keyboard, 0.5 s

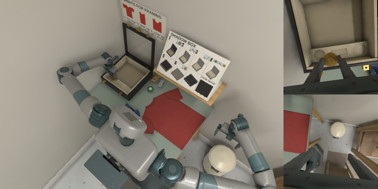R 411 1286 382, 0 100 0, 78 0 -63, 128. L -372 1445 1006, 0 100 0, 76 0 -65, 50. Base. Camera 1565, -8 87 49, 100 9 0

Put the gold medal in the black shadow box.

L> a28 f48 w27 x10
